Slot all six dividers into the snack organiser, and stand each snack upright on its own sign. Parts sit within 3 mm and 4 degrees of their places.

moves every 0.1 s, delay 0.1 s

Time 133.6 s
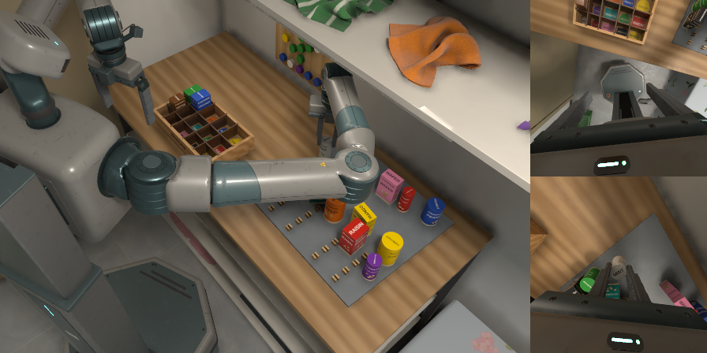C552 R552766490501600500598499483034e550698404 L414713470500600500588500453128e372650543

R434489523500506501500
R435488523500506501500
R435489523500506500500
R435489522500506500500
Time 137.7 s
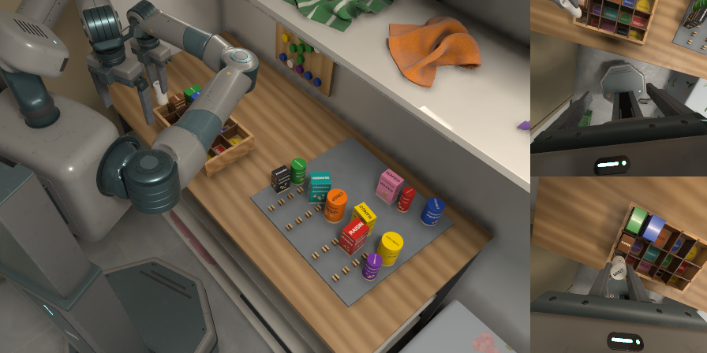C552 R417754541500600500581500442034e485696492 L413713470500600500588500453128e373650543

R500521499
R500533499
R500541499
R500543499
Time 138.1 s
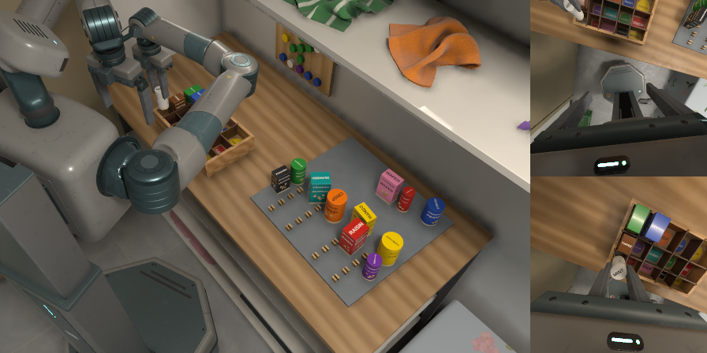C552 R417761541500600500581500441034e485700492 L413713470500600500588500453128e373650543

R500541499
R500532499
R500523499
R500512499
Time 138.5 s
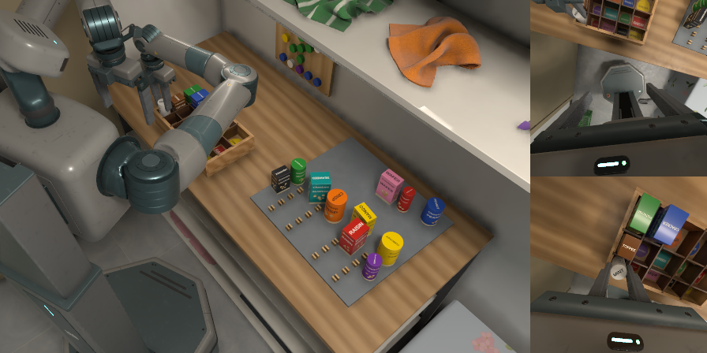C552 R417773541500600500581500441034e485708491 L413713470500600500588500453128e373650543

R500505499
hold
hold
R500499499500500500508
hold
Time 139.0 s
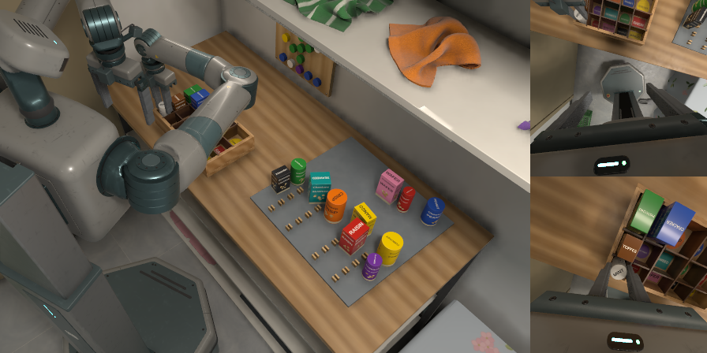C552 R417777541500600500581500441034e485710490 L413713470500600500588500453128e373650543

hold
hold
R500491499
R500477499
R501466498
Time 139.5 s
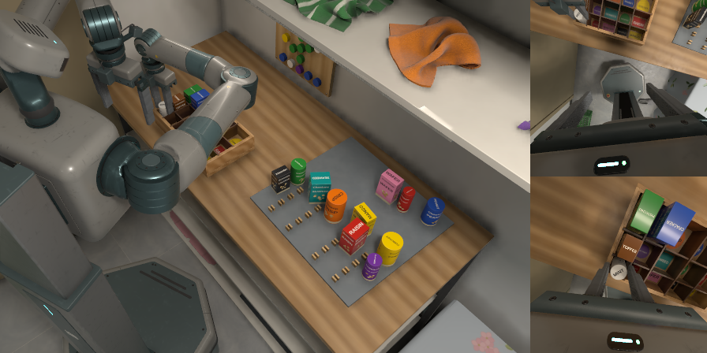C552 R417776541500600500581500441042e484710490 L413713470500600500588500453128e373650543

R504462496
R509470492
R514481489
R524491482
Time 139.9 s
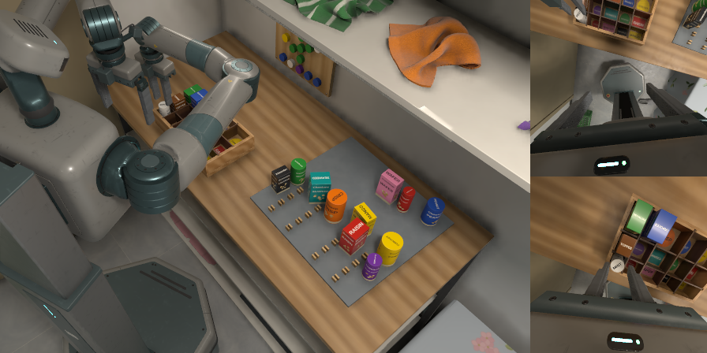C552 R418765540500600500581500441042e486703491 L413713470500600500588500453128e373650543

R536496474
R547497466500499500529
R554498460
R557497458
